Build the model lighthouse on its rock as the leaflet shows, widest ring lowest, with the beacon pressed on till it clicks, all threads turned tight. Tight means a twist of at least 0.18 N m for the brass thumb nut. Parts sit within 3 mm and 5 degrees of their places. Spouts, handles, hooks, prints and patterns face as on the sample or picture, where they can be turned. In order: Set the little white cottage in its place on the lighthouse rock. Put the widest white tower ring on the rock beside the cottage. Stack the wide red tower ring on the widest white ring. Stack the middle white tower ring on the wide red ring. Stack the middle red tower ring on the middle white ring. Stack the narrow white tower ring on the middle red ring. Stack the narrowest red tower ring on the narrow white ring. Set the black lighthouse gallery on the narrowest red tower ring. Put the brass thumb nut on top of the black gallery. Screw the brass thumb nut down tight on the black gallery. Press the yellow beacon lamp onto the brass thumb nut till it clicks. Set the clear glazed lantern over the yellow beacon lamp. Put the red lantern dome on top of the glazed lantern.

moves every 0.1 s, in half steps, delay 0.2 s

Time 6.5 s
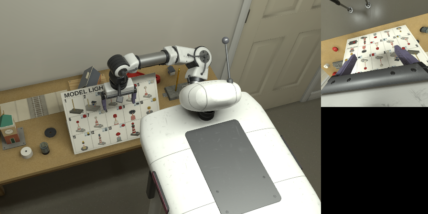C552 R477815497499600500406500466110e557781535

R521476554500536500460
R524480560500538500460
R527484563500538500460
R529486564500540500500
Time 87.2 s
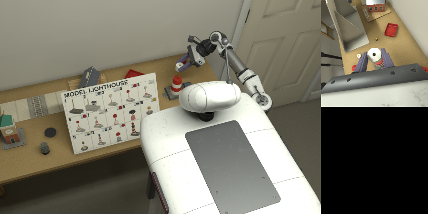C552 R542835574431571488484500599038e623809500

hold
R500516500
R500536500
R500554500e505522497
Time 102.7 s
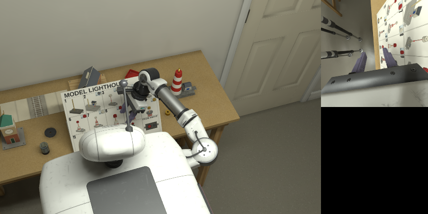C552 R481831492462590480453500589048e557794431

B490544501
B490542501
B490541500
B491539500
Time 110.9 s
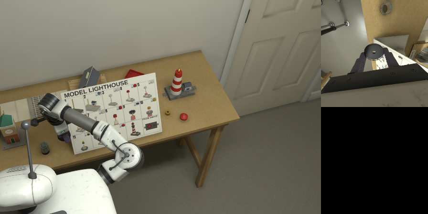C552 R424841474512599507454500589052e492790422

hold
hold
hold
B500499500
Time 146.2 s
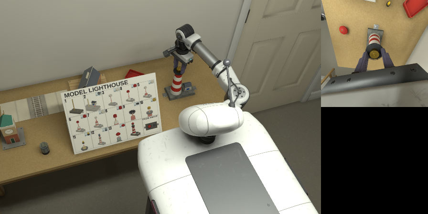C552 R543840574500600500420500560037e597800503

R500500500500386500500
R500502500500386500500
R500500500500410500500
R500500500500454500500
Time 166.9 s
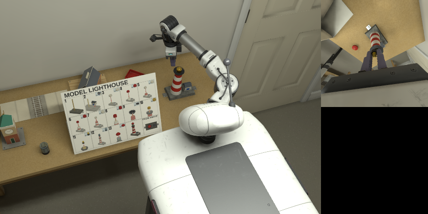C552 R537830574517598499505500600015e586791508

R518520500502482500500
R508512500500490500500
hold
hold
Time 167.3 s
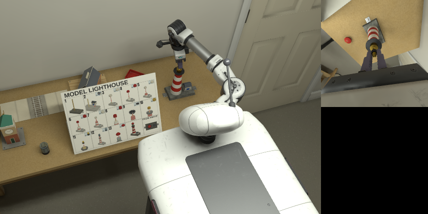C552 R544834574517598503485500599015e592794505

hold
R500504500
R498508500
R500510500
R500510500
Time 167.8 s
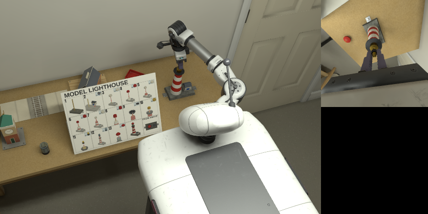C552 R545834574517598503484500599015e592794505

R500512500
R500512500
hold
hold
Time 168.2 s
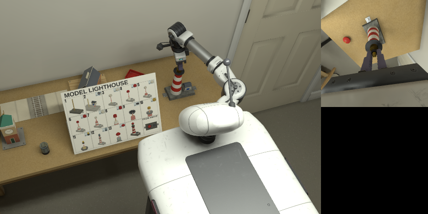C552 R544837574517598503484500599015e593795505

R500510500
R500514500
R500518500
R500522500
R500528500
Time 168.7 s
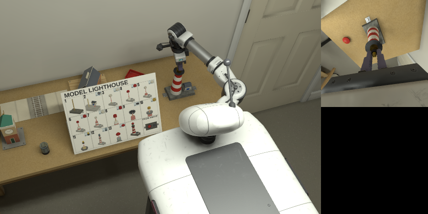C552 R544837574517598503484500599015e593795505

R500532500
hold
hold
R500516500
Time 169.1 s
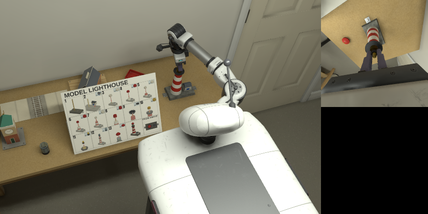C552 R544838574517598504484499599016e593796505

R500508500
R500502500
R502496500
hold
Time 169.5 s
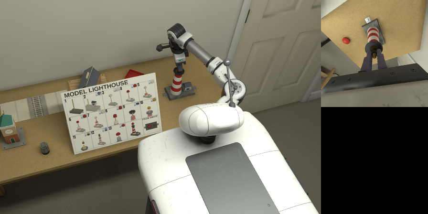C552 R544838574517598503484500599015e593796505

R500494500
hold
hold
R500496500
hold
hold
hold
hold
R502498500500500500512
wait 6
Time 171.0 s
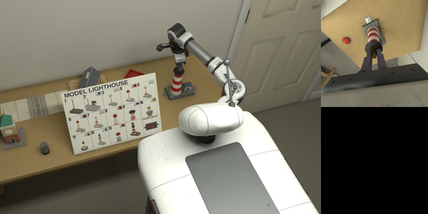C552 R544838574517598503484500599015e593796505

hold
hold
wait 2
R490474491
R475448482500500500525
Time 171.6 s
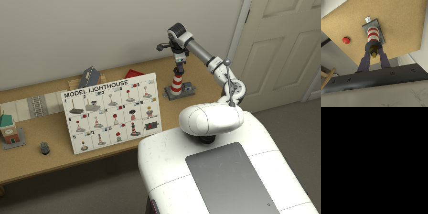C552 R545838575517598503484500599027e593796505

R457430465500500502500
R442428450499500504500
R432434437499500504500
R428444430499500504500
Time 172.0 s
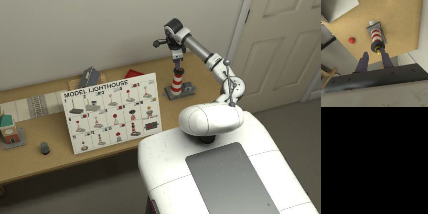C552 R538827569516599502484500599043e591791504

R425454425499500504500
R421462422499500504500
R420470420499500506500
R418478420499502506500
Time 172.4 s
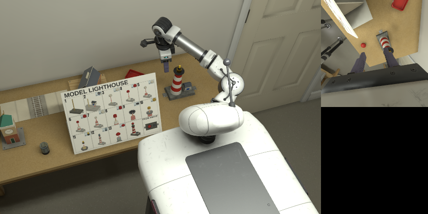C552 R523816554514599503484500599052e588784503

R416486419497502505500
R414492419497500505500
R416498421
R415502423499500504500
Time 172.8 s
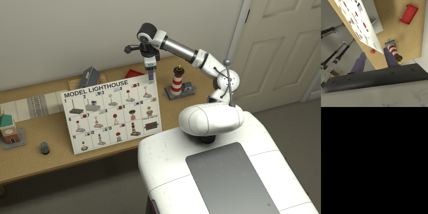C552 R506811537510599502484500599052e582779504

R413508423499502506500
R411514424499502506500e445498518
R412518426499500506500e434520530
R409522430499500506500e427522530
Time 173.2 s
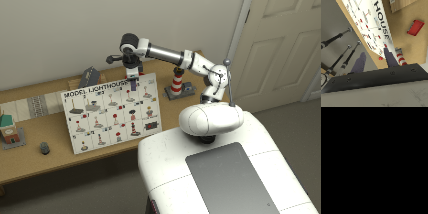C552 R488812521507600501485500599052e572776506

R409526432499500506500
R411530432
R410534436499500504500e413526523
R407538440499500506500e409536522
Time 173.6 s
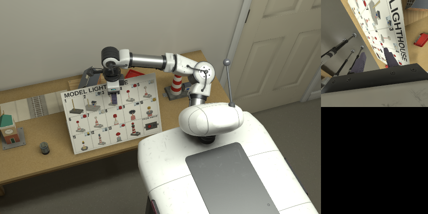C552 R469817506503600501485500599052e558778511

R406542444e409526510
R408544446
R407546450502500502500
R406550456
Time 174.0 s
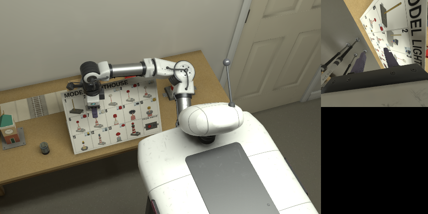C552 R450825493501600500485500599052e539783514

R406554462500500502500
R405558466
R406560472
R405562478
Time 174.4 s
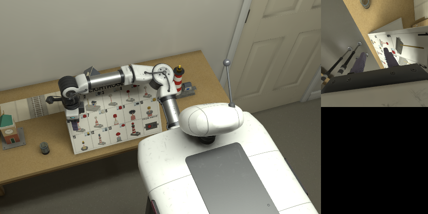C552 R430836484501600500485500599052e518786512

R407566485
R408570491
R414572501
R423572507
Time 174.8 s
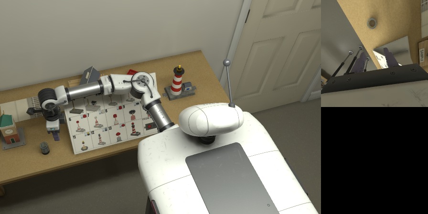C552 R408851479501600500485501599052e495796504

R446564510
R469552509
R488528507
hold
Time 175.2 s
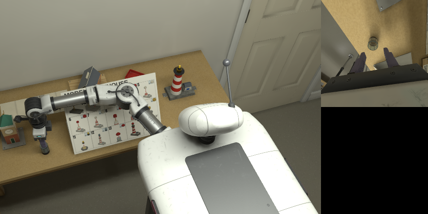C552 R396863480501600500485501599052e486803499

R500500502
hold
hold
R497522493
R497542485
